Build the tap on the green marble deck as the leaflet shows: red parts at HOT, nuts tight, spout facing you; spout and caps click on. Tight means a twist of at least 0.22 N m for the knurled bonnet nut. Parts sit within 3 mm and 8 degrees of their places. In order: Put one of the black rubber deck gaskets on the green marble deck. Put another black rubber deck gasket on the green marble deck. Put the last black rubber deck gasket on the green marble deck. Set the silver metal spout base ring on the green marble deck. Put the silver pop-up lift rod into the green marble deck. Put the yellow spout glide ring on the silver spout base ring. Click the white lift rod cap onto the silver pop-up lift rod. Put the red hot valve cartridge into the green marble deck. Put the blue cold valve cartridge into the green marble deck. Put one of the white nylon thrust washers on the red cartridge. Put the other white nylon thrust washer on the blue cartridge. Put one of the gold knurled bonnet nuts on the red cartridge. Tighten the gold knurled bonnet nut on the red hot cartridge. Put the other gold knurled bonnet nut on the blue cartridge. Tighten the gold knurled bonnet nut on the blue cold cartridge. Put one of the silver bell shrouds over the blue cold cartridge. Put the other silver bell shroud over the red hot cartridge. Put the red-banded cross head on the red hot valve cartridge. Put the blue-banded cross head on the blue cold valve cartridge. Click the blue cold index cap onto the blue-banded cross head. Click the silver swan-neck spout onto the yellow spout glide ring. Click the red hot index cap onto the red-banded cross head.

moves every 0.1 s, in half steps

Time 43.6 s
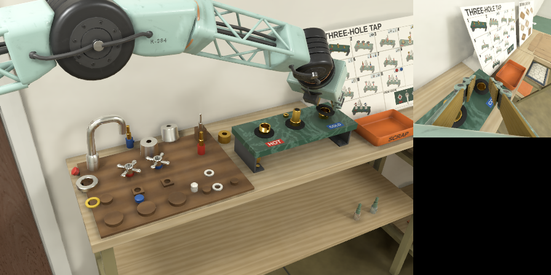C535 R585648505537569562586500449043e454557399

R500502500
hold
hold
hold
hold
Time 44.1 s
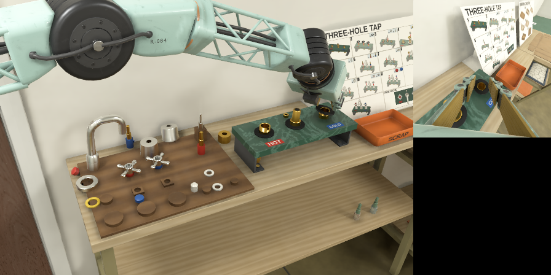C535 R585648506537569562586500449043e454557399

hold
hold
R500502500
R500504500
R499504502
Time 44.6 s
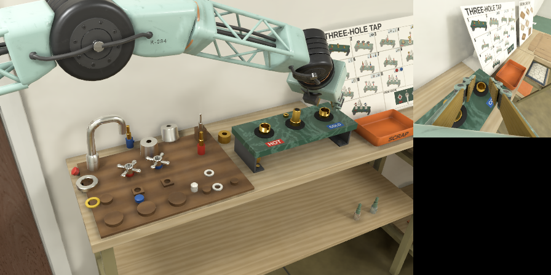C535 R585648506537569562586500449043e454557399

hold
R499502502
R499502502
hold
R497500501
